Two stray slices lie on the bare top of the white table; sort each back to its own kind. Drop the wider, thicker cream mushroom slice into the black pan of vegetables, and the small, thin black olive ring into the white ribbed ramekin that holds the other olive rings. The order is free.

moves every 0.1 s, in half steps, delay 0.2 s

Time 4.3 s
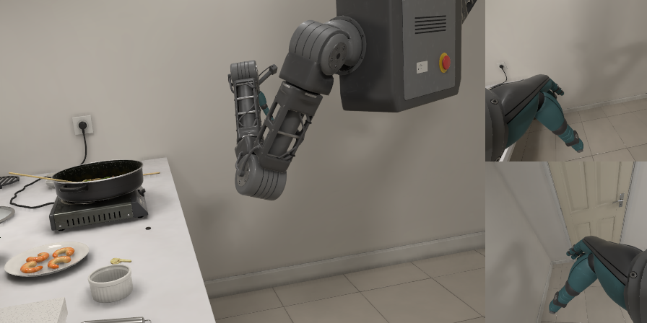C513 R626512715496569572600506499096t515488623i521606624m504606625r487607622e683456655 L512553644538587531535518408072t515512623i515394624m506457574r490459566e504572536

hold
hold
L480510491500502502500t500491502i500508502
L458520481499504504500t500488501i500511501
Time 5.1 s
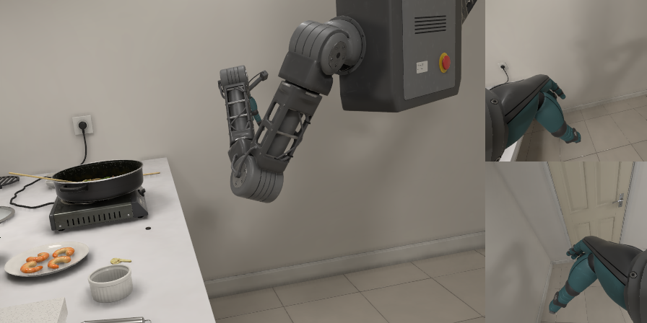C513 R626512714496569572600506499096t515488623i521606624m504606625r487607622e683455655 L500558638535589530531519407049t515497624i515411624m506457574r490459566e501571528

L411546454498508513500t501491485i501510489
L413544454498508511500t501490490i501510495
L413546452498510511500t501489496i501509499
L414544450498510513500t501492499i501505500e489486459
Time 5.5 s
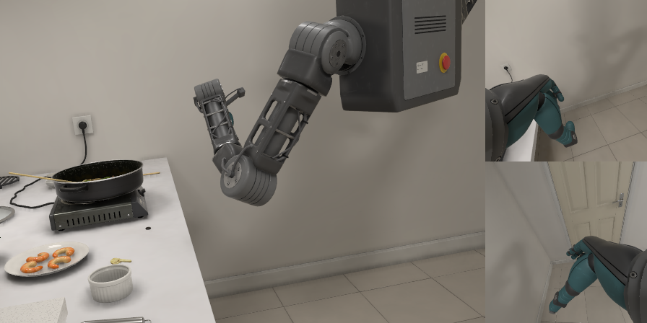C513 R626512714496569572600506499096t515488623i521606624m504606625r487607622e683456655 L482568629529592527524520405027t516484608i516426608m506457574r490459566e497568517

L416544445498510514500t500498500i500504500e491486461
L419546443496510515500i500502500e492486463
L419544441496510515500t500501500
L421544440496510513500t500497500
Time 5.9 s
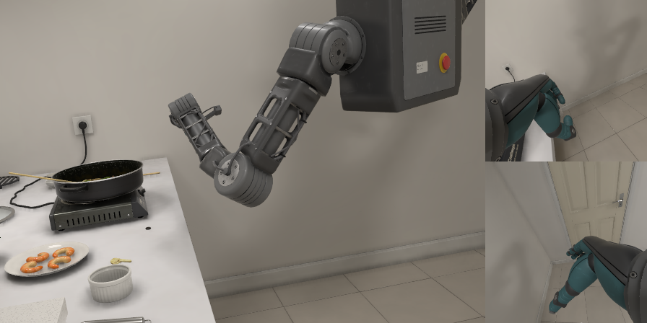C513 R626512714496569572600506499096t515488623i521606624m504606625r487607622e683456655 L467576620523594524517521404017t517477607i517432608m506457574r490459566e495566511

L423544440496512513500t500499499i500502499
L424546438494512515500t500495498i501506498m500500498r500500498
L424548438494512515500t500499499i500502499m500499500r500501500
L423550440496512515500t500496499i500503499m500500499r500500499
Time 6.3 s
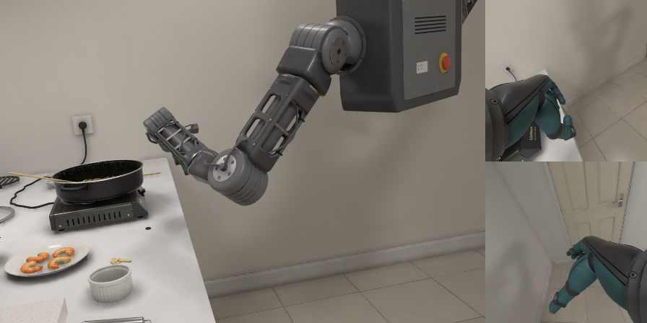C513 R625512714496569572600506499096t515488623i521606624m504606625r487607622e683456655 L449587606515597519506519402014t517475606i518435607m506457573r490459565e492562503

L423554444496510513500t500500501i499497501m500500502r500500501
L426556446496510513500
L428562447494510513500
L431562451496510511500i500499500
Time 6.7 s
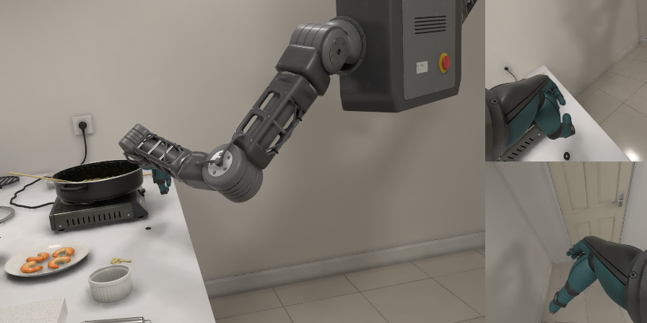C513 R625512714496569572600506499096t515488623i521606624m504606625r487607622e683456655 L435596595508598516498516401012t517472606i517435607m506457574r490460565e490560502

L441556461495508509500
L457544473497504507500
L478526488
L493510495498500502500
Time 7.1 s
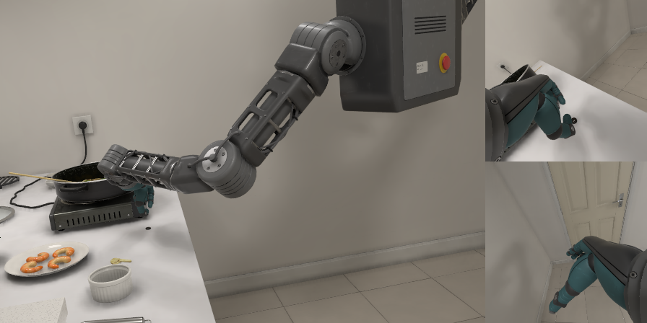C513 R625512714496569572600506499096t515488623i521606624m504606625r487607622e683456655 L421609585502599513490513401014t517473606i517433608m506457575r490460566e486558505

hold
hold
hold
hold
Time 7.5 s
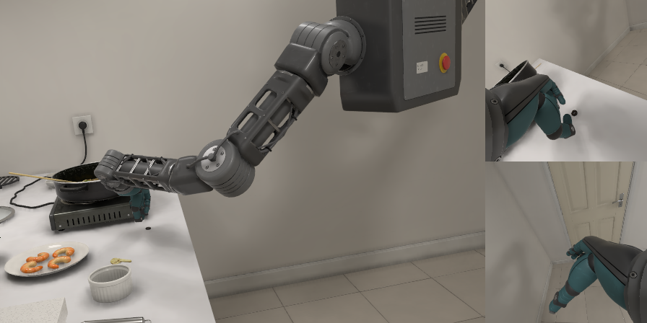C513 R625512714496569572600506499096t515488623i521606624m504606625r487607622e683456655 L420610585501599512490512401014t517473606i517433608m506457575r490460566e486558506

L502504500
L502508500
L504510499
L504510499
L504510499
L504510499
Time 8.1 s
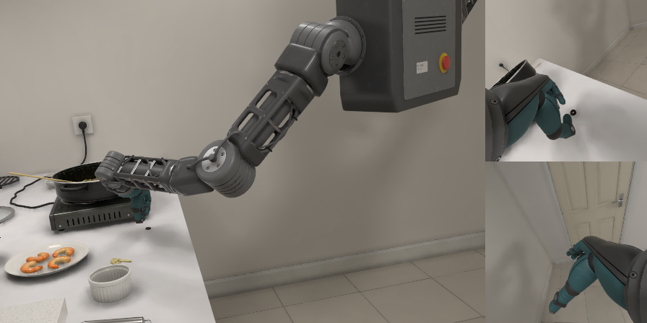C513 R626512714496569572600506499096t515488623i521606624m504606625r487607622e683456655 L421612585501599512490512401014t517473606i517433608m506457575r490460566e487558506

L504510499
L504510499
L502510502
L503510504
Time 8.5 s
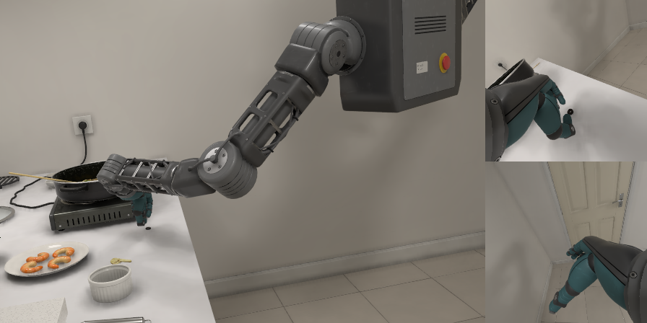C513 R626512714496569572600506499096t515488623i521606624m504606625r487607622e683456655 L422613584501599512490512401014t517473606i517433608m506457575r490460566e487559506

L499508504
L497508505
L497510507
L499510506
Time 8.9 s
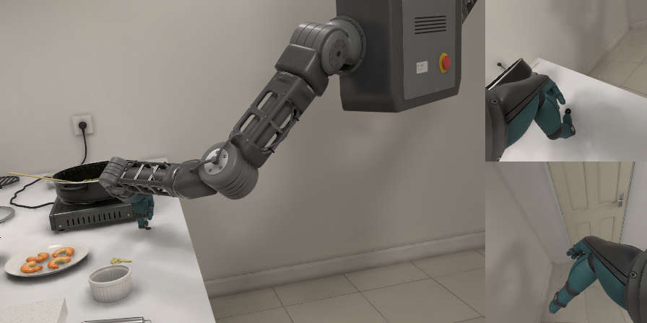C513 R626512714496569572600506499096t515488623i521606624m504606625r487607622e683456655 L422616585501599512490512401014t517473606i517433608m506457575r490460566e488559506

L499510506
L497510507
L497510507
L497510507
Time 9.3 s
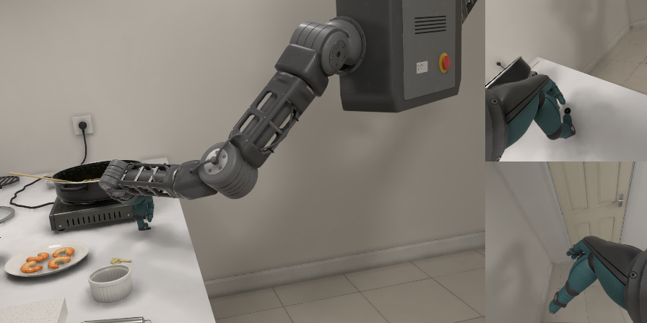C513 R626512714496569572600506499096t515488623i521606624m504606625r487607622e683456655 L422617586501599512490512401014t517473606i517433608m506457575r490460566e488560508

L497510507
L497510507
L497510507
L497510507
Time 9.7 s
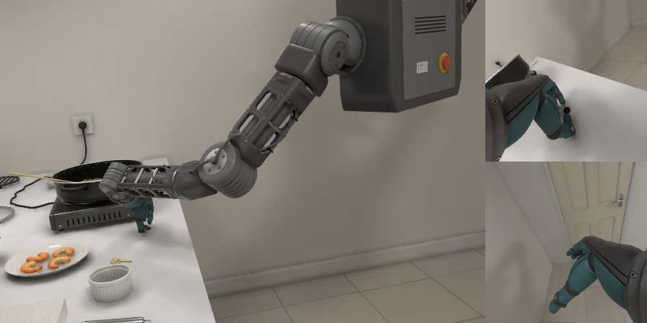C513 R626512714496569572600506499096t515488623i521606624m504606625r487607622e683456655 L421620587501599512490512401014t517473606i517433608m506457575r490460566e487560510

L497508507
L502500498
L503500495
hold
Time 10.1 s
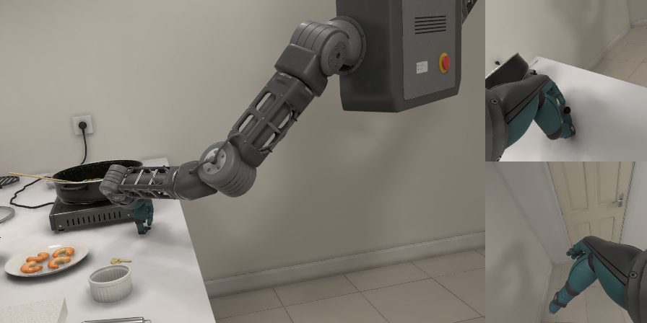C513 R625512714496569572600506499096t515488623i521606624m504606625r487607622e683456655 L421621589501599512490512401013t517473606i517433608m506457575r490460566e487560512

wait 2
L500500500
Lt501496500i501505500
hold
Lt500496500i500505500
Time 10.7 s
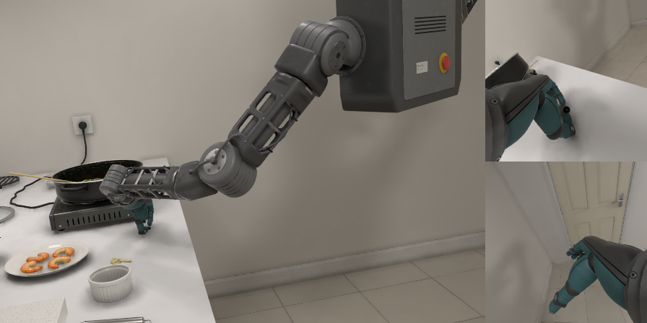C513 R625512714496569572600506499096t515488623i521606624m504606625r487607622e683456655 L421621588501599512490512401013t517473606i517433608m506457575r490460566e487560512

Li500505500
Lt500498500i500505500
Lt500498500i500505500
Lt500497500i500505500
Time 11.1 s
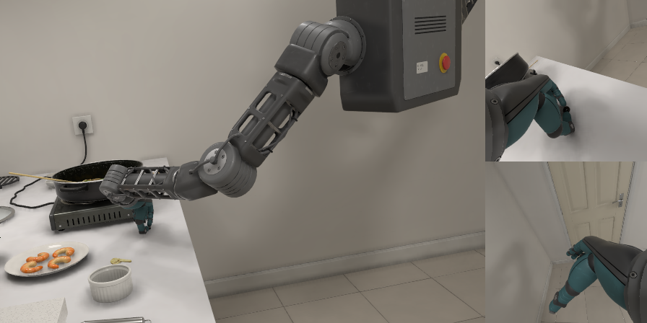C513 R626512714496569572600506499096t515488623i521606624m504606625r487607622e683456655 L421621588501599512490512401006t517469606i518439608m506457575r490460566e487560512

Lt500501500i500501500
Lt500499499i500502498m500500498r500500499
Lm500500497r500500497
Lt500498499i500503499m500500497
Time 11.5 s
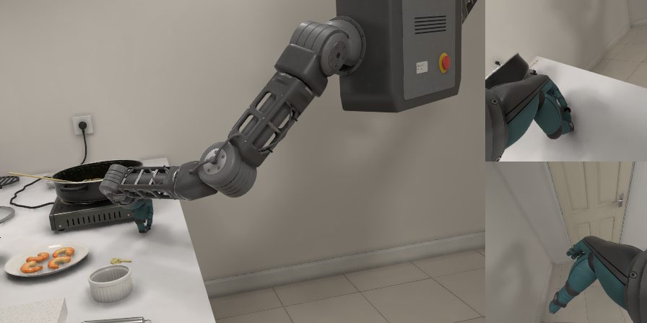C513 R625512714496569572600506499096t515488623i521606624m504606625r487607622e683456655 L421621588501599512490512401003t517468607i518443608m506457574r490460566e487560512

Lm500500497r500500497
Lm500500497r500499498
hold
hold
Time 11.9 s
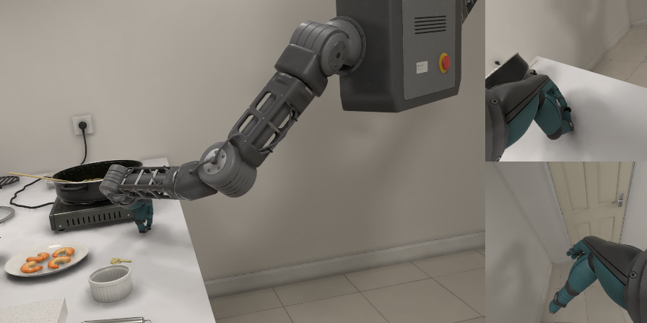C513 R625512714496569572600506499096t515488623i521606624m504606625r487607622e683456655 L421621588501599512490512401002t517467606i518443608m506457571r490460563e487560512

L502478498
L501458494500500502500
L501444471499500506500
L500450443498500513500t500498500i500502499
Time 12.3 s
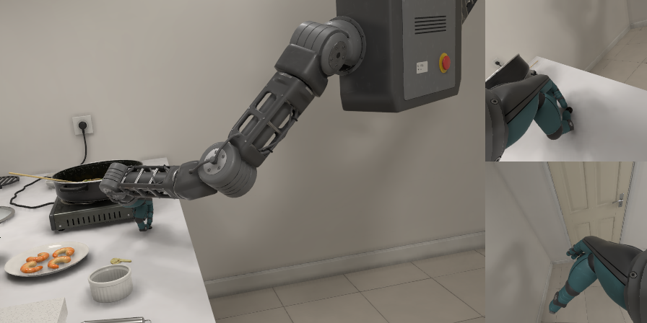C513 R626512714496569572600506499096t515488623i521606624m504606625r487607622e683456655 L421618588501599512490512401001t517466606i519444608m506457569r490459561e487560511

L504464414497500517500
L502482416497500517500t500496501i500504501m500500506r500501505
L502494451t500496501i500503501
Lt500496500
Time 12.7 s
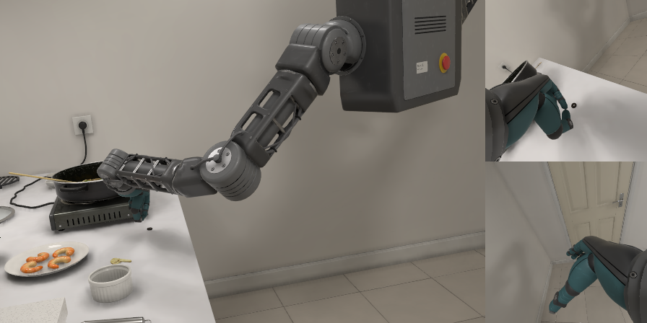C513 R625512714496569572600506499096t515488623i521606624m504606625r487607622e683456655 L421609575492599510489509401000t517464606i519446607m506457569r490459561e489557498

Lt500496500m500499501
L500502502500502500500t500507500i499490500
L501506506500506498500t500511499i498485500
L498510514499514496500t500512500
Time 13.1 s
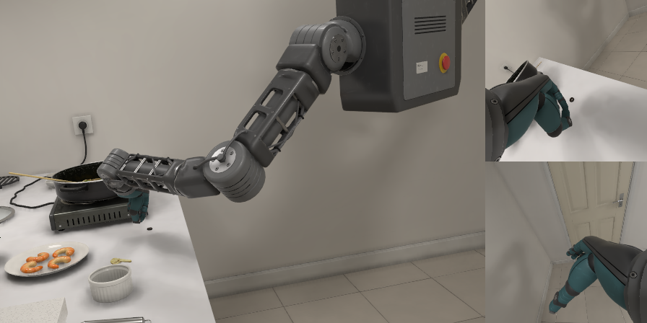C513 R625512714496569572600506499096t515488623i521606624m504606625r487607622e683456655 L420609572489599510489509401000t517461607i519448608m506457574r490460566e491556493

L496514525499522494500i499493499
L497518531499528492500
L498522537498532490500
L496522537498534490500
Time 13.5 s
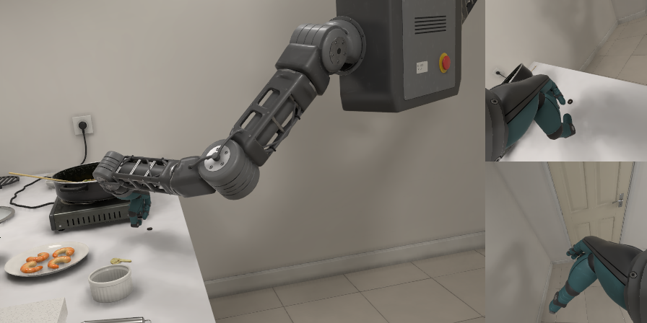C513 R625512714496569572600506499096t515488623i521606624m504606625r487607622e683456655 L420611575493599510478509403013t517473606i517433608m506456574r490460566e489556498

L496522535501532492500
L497518531501528492500
L498514523499520494500
L499508516499514496500
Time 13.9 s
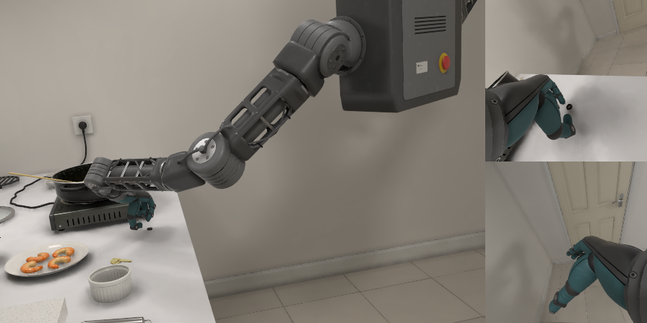C513 R625512714496569572600506499096t515488623i521606624m504606625r487607622e683456655 L421616583503599511457511410014t517473607i517433607m506456574r490460566e481554513

hold
hold
hold
hold
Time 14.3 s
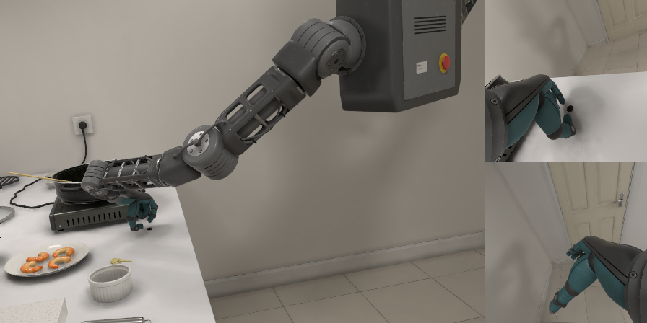C513 R625512714496569572600506499096t515488623i521606624m504606625r487607622e683456655 L421617586506599510450512414014t517473607i517433607m506456574r490460566e478552522

hold
L500502502
L503504506
L507506507
L509508507
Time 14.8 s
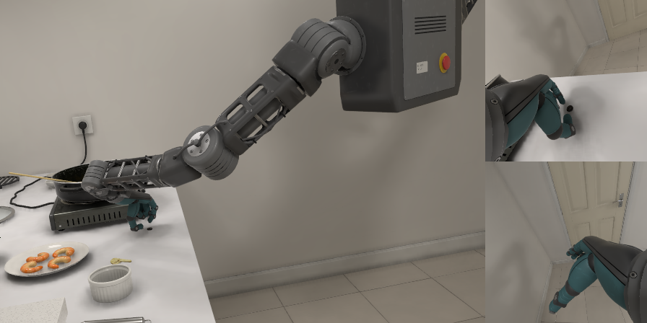C513 R625512714496569572600506499096t515488623i521606624m504606625r487607622e683456655 L421618586506599510450512414014t517473607i517433607m506456574r490460566e478552522

L507508507
L505508505
L503508504
L500508500
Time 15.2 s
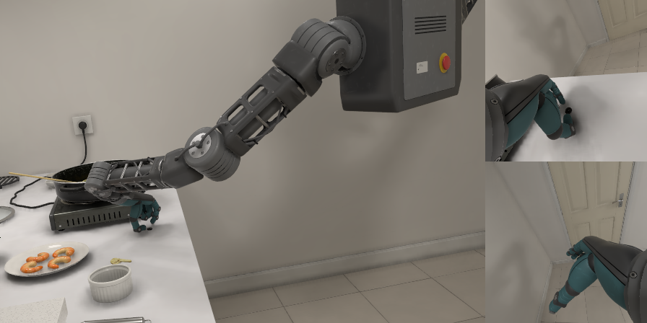C513 R626512714496569572600506499096t515488623i521606624m504606625r487607622e683456655 L422619587506599510450512414014t517473607i517433607m506456574r490460566e479553522

L500508500
L498508500
L500510500
L500500500
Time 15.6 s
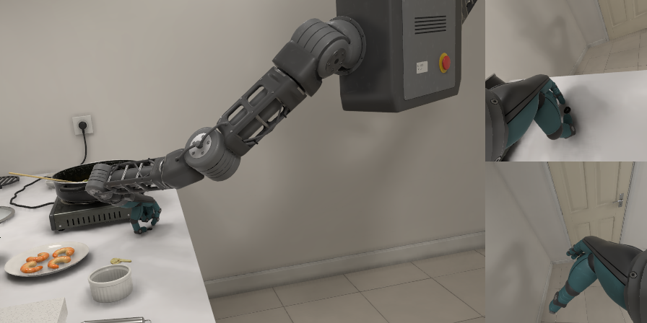C513 R625512714496569572600506499096t515488623i521606624m504606625r487607622e683456655 L423621587506599510450512414014t517473607i517433607m506456574r490460566e479553523

hold
hold
hold
hold
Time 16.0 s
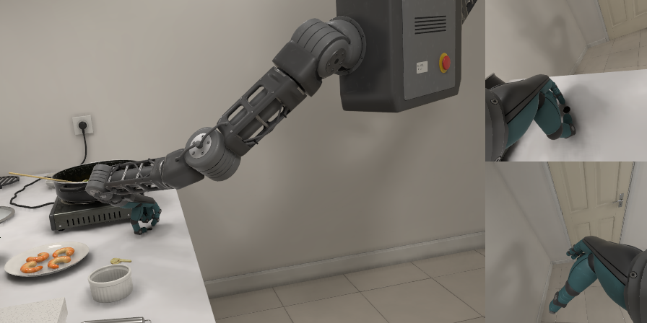C513 R625512714496569572600506499096t515488623i521606624m504606625r487607622e683456655 L423621587506599510450512414014t517473606i517433607m506456574r490460566e479553523

hold
L502500500
Lt500495500i501505500
L502500498
hold
Li500505500
Lt500499500
